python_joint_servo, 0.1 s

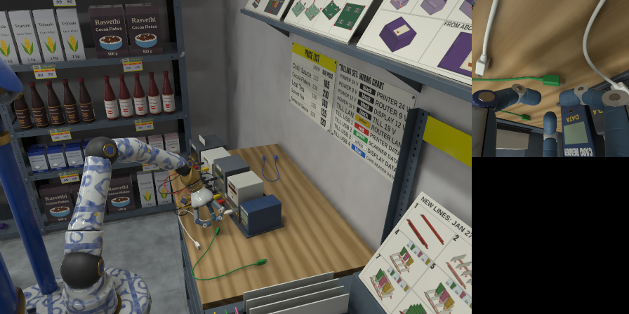R joints -64 39 -41 96 -4 48 24, 533 188 904, 30 -36 -88, 95 21 23, 27, tips 0 -22 133, 18 10 132, -18 10 132. Torso joints 477. Base. Camera 119 -898 1790, 38 80 -46, 90 -43 -2
arm.servo_j([-1.121, 0.683, -0.716, 1.683, -0.074, 0.835, 0.423])
arm.gripper.move(0.027)
arm.move_thumb(0.000, -0.022, 0.133)
arm.move_index(0.018, 0.010, 0.132)
arm.move_middle(-0.018, 0.010, 0.132)
torso.move(0.477)
base.move(0.000, 0.000, 0.000)

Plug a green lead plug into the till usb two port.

arm.servo_j([-1.125, 0.713, -0.721, 1.639, -0.050, 0.890, 0.480])
arm.move_thumb(0.000, -0.021, 0.133)
arm.move_middle(-0.019, 0.010, 0.132)
